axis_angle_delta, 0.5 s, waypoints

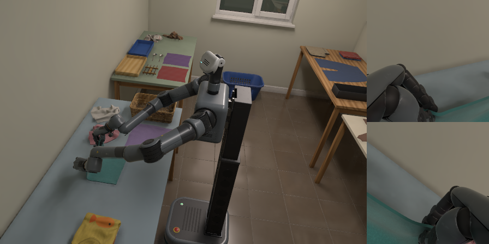R 692 65 893, 7 -1 -100, 100 -1 7, 0, tips 16 38 124, 24 52 125, 6 50 125, -13 47 121. L 685 276 907, 5 -59 -80, -100 1 -7, 0, tips 13 -37 123, 23 -47 124, 6 -52 126, -13 -48 121. Base. Camera 62 1423 2098, 7 -82 -57, -98 -15 9

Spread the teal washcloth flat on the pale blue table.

right position: -5.0 -0.1 -0.9; rotation: -0.01 -1.00 0.06 13.3; thumb: 0.5 3.4 -1.6; index: -0.2 -1.9 -0.9; middle: 0.0 -1.1 -0.6; ring: 0.0 0.1 -0.1
left position: -5.5 -0.1 -0.7; rotation: -0.05 -1.00 0.05 13.5; thumb: 0.8 -3.1 -1.4; index: -0.2 1.7 -0.8; middle: 0.0 1.3 -0.6; ring: -0.1 -0.1 0.0
base: 0.0 0.0 0.0
